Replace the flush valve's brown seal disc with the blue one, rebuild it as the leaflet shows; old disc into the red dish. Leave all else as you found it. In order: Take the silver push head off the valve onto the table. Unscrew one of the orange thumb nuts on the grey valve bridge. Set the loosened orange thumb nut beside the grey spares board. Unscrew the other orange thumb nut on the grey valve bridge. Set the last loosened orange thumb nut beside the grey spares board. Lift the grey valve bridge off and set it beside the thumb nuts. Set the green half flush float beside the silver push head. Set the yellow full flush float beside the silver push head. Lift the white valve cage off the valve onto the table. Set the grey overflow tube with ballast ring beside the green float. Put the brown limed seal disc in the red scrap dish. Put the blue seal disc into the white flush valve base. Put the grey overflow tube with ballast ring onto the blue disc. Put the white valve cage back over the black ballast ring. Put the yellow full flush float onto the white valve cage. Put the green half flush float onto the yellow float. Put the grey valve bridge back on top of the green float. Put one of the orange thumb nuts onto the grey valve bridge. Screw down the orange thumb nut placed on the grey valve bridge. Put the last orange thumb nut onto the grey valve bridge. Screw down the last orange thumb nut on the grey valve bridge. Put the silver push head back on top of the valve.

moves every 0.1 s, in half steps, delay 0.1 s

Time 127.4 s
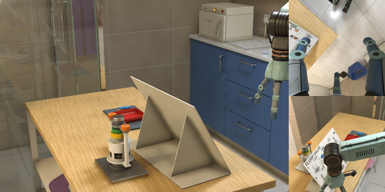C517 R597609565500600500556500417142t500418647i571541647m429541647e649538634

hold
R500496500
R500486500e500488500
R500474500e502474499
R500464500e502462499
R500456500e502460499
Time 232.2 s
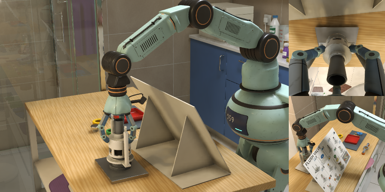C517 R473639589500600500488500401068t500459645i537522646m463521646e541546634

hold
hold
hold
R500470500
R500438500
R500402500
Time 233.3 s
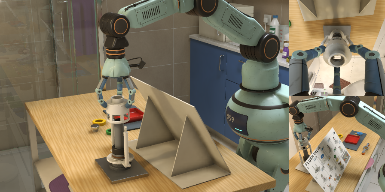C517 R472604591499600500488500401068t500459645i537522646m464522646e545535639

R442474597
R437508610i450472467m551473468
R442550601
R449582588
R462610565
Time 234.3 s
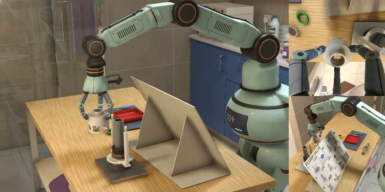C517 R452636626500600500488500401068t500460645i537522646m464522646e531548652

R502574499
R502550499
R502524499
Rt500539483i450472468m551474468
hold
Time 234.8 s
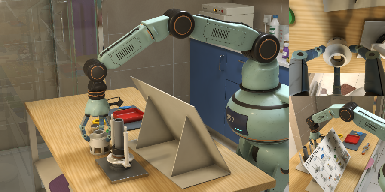C517 R452655627500600500488500401068t500460645i537522646m464522646e528557651

hold
Rt500521494i471484489m530485489
R500502500t500499500i499500500m500500501
Rt500498500i501501500m498501500
Rt500496500i502502500m497501500
Rt500491500i507504500m493504500
Rt500490500i508504500m492504500
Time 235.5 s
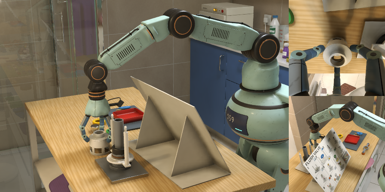C517 R452655627500600500488500401078t500454646i541525646m460524646e528557651

Rt500494501i505502501m495502501
R500494500i501500500m498500500
R500474500i499499500m500499500
R499446498
R500416496
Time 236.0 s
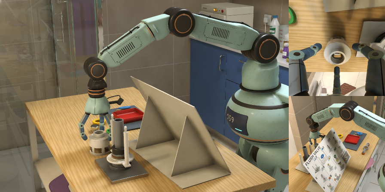C517 R452649626500600500488500401089t500448647i545526646m455526647e529554652

R505392491
R511380480
R519382466
R530396447
R541414427
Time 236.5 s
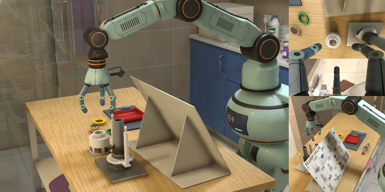C517 R457619619499600500488500401089t500448647i545526646m455526647e536540650

R552452410
R556484399
R554512405
R544526424
R533528443
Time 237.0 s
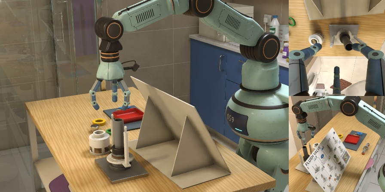C517 R470615595499600501488500401089t500448647i545526646m455526647e543538639

R524522462
R511512480
hold
hold
hold
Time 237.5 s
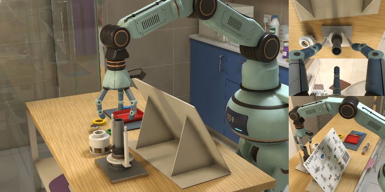C517 R473618589500600500488500401089t500448647i545526646m455526647e544539636

R501522502t500505500i496497500m504498500
R502546504
R499568503t500505500i495497500m504498500
R498578501t500505500i496498500m504498500
R500574500t500505500i496498500m504498500
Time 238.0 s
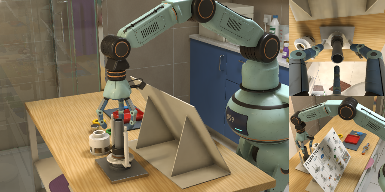C517 R473632590500600500488500401077t500454647i540523646m459524647e542543635

R503562501t500505500i496498500m504498500
R503546501t500505500i496498500m504497500
R500530500t500505500i496498500m504497500
R500516500t500505500i496498500m504497500
Rt500505500i496498500m505498500
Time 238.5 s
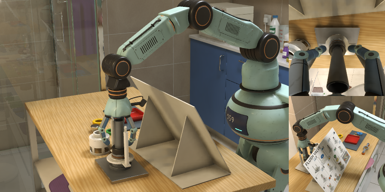C517 R473643590500600500488500401063t500462647i535520646m465520647e540547634

R500500500t500505500i496498500m505498500
Rt500505500i496497500m505498500
Rt500505500i496497500m504497500
Rt500505500i496498500m504497500
Rt500505500i496498500m504497500
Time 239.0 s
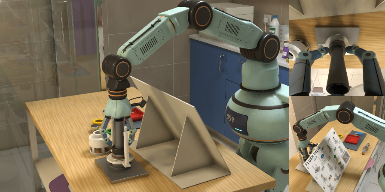C517 R473643590500600500488500401050t500469647i529517646m471517647e540547634

Rt500505500i496498500m504498500
Rt500505500i496498500m505498500
Rt500505500i496498500m504498500
Rt500505500i496498500m504497500
Rt500505500i496498500m504497500
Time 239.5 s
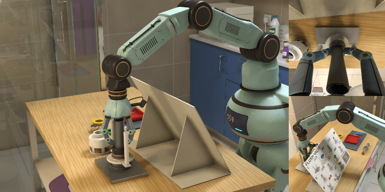C517 R473643590500600500488500401034t500478647i523514646m477513647e540547634

Rt500505500i496498500m504497500
Rt500500499i496497500m505498500
Rt500499500i499499500m501500500
Rt500507497i494496497m508496496
Rt500514495i487493494m514492493
Rt500517492i481490490m519489489
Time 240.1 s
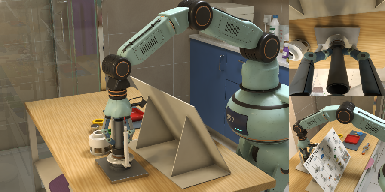C517 R473643590500600500488500401029t500479647i520511647m480511647e540547634

hold
hold
R500470500t500514494i482489490
R500436500
R499402498
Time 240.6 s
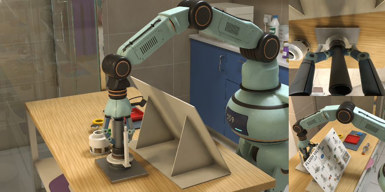C517 R473639590500600500488500401026t500482646i519512646m481511646e542544635

R498380501
R495380509
R488394524
R471422561
R456452598
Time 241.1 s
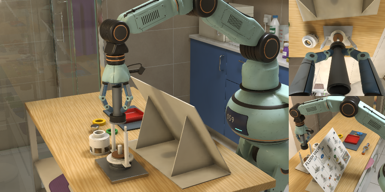C517 R472610594499600500489500401026t500482646i520511646m481511646e545535641

R447482619
R445502624
R447520623
R446534621
R447546619
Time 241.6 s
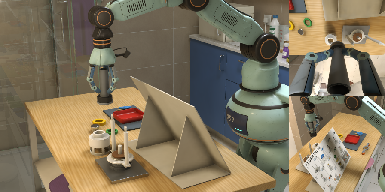C517 R458609626500600500489500401026t500482646i520511646m481511646e538534656

R449558614
R456576604
R464594586
R478610552
R489622522
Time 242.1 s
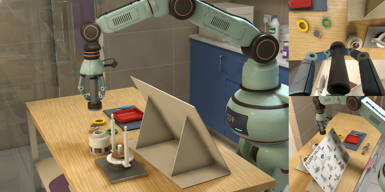C517 R446629653500600500488500401026t500482646i519511646m481511646e528546666

R500618504
R502602499
R502576499
R501552497
R499524498
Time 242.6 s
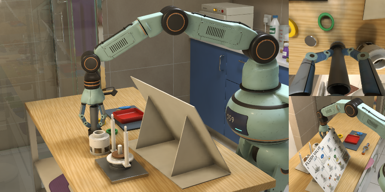C517 R445656655500600500489500401026t500482646i519511646m481511646e524558666

hold
hold
Ri481490490m518490491
R502500499t500511495i485493493m514492493
R502502499t500504498i495497498m505497498
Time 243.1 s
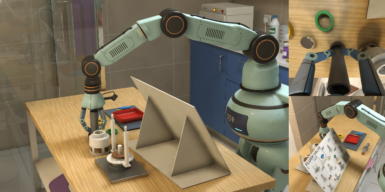C517 R445658654500600500488500401026t500482646i519512646m481511646e523558666

R500502500t500499500i501500500m499501500
Rt500497500i503501500m498502500
Rt500495500i504502500m496502500
Rt500480500i515508500m486508500
Rt500471500i524513500m477514500
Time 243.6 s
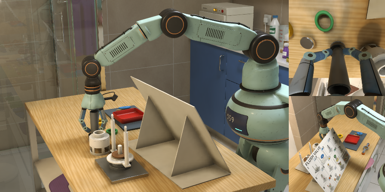C517 R445658654500600500488500401041t500473647i526515646m475514647e523559666

Rt500476500i519511500m481512500
R500496500
R500474500
R500446500
R500414500m499500500
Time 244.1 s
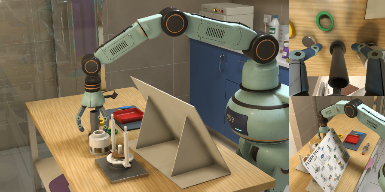C517 R445652654499600500488500401086t500449647i544526646m456526647e525555666

R501392497
R507380484
R514382466
R524398443
R534418419
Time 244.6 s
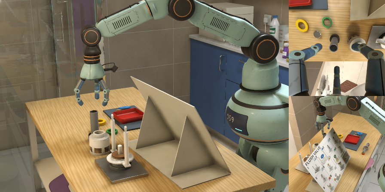C517 R449622647499600500488500401086t500449647i544526646m456526647e532540663

R543442400
R548462390
R550484385
R550498385
R552508384
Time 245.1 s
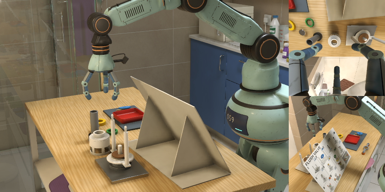C517 R461613618499600501488500401086t500449647i544526646m456526647e540534650

R550514389
R545518398
R537518416
R528516437
R519514456
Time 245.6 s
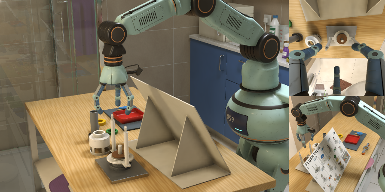C517 R472617592500600501488501401086t500449647i544526646m456526647e544538638

R510508477
hold
hold
hold
R499522503t500505500i496497500m504498500
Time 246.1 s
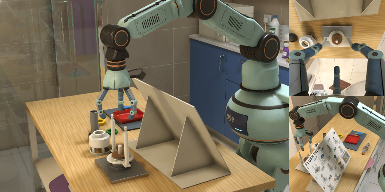C517 R473618589500600500488500401086t500449647i544526646m456526647e544539636

R499548503
R498574501t500505500i496497500m504497500
R500588500t500505500i495498500m504497500
R500594500t500505500i496498500m504497500
R501592502t500505500i496498500m504498500
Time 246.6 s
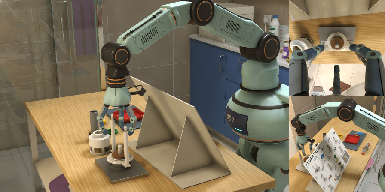C517 R473638590500600500488500401072t500457647i538522646m461522647e541546634

R501580502t500505500i496498500m505498500
R500566500t500505500i496498500m505498500
R500548500t500505500i496498500m504498500
R500532500t500505500i496497500m504497500
R500516500t500505500i496497500m504497500
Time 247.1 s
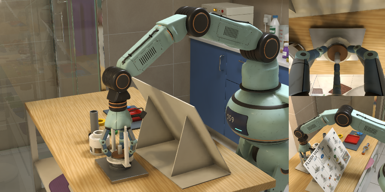C517 R473654590500600500488500401060t500464647i533520647m467519647e539553633

R500504500t500505500i496497500m504497500
Rt500502499i498499499m502499499
Rt500506498i492496498m508496498
Rt500510497i487493496m513493496
Rt500512496i486492495m515492495
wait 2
Rt500510497i486492496
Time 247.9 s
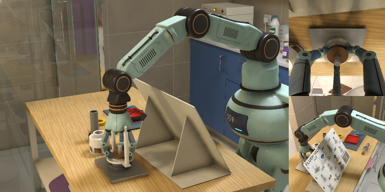C517 R473655590500600500488500401052t500468646i531518646m470517646e538554632

R500496500
R500494500
R500490500
R500468500
R500438500
R501404502
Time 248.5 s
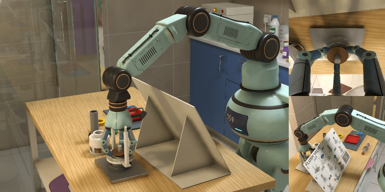C517 R473649590500600500488500401052t500468646i531518646m470517646e540549633

R501382508500502500500
R501374523499504498500
R500376543501504497500
R499386567502506499500
R501394586
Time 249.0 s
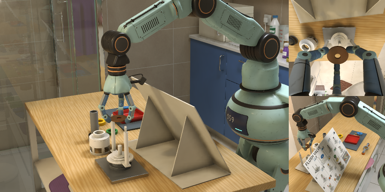C517 R473617597500600500486500401052t500468646i531518646m470517646e546531642

R502412601500504500500
R503424613501506497500
R502440622501506497500
R501450629502504499500
R502464633502504499500
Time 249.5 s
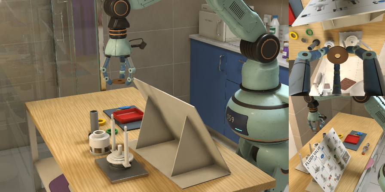C517 R474596626500600499481499402052t500468646i531518646m470517646e555515659

R503476635502506499500
R504490637502506499500
R504500637502504499500
R503512639502504499500
R503524635502506499500
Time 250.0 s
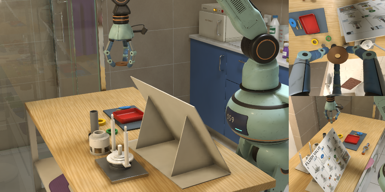C517 R476592663500600500477500403052t500468646i531518646m470517646e560509674

R504538630500506500500
R503552624500504500500
R502570616502504499500
R502584605503506501500
R502600585503506501500
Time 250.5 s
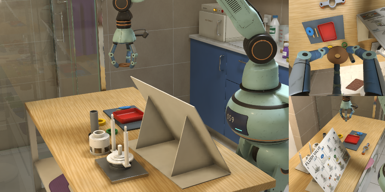C517 R477606697500600499472499404052t500468646i531518646m470517646e555512686

R503616566503506501500
R501628539
R500632517502502499500
R500624506500502500500
R500606500501502502500
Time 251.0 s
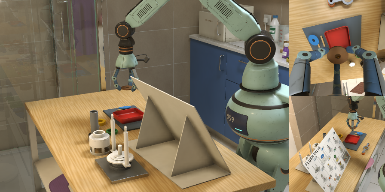C517 R478636710501600500469500405052t500468646i531518646m470517646e544522692

R502582499
R501558497
R501530497
hold
R500500500
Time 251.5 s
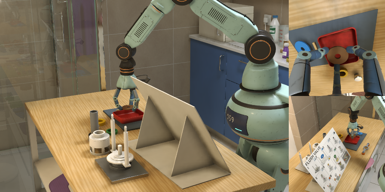C517 R478655710500600500468500405052t500468646i531518646m470517646e537532694

hold
R500504500
R504516500
R511530500
R509534501
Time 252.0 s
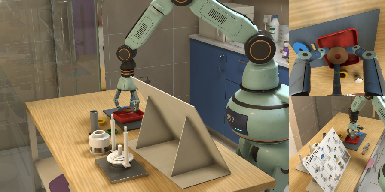C517 R478658710500600500468500405052t500468646i531518646m470517646e536532694

R503530501
R500518500
hold
hold
hold
R500502500t500505499i492496498m507496498
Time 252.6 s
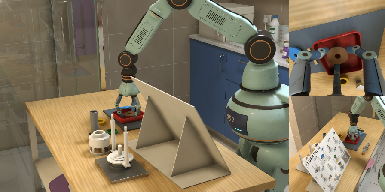C517 R479663710500600500468500405052t500468646i531518646m470517646e534535694

Rt500501500i499500500m501500500
Rt500498500i502501500m498501500
Rt500496500i504502500m497502500
Rt500491500i507504500m493504500
R500496500t500491500m494503500
